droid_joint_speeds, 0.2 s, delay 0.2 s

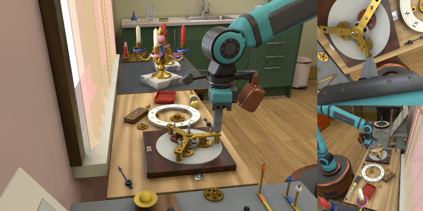R joints -25 -1 115 0 66 -165, 564 235 73, 0 0 -100, 17 -99 0, 0. Camera 548 897 417, 24 -89 -39, -97 -25 -3

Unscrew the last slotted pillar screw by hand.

[0.00, -0.02, -0.03, 0.00, 0.05, 0.99, 1.00]
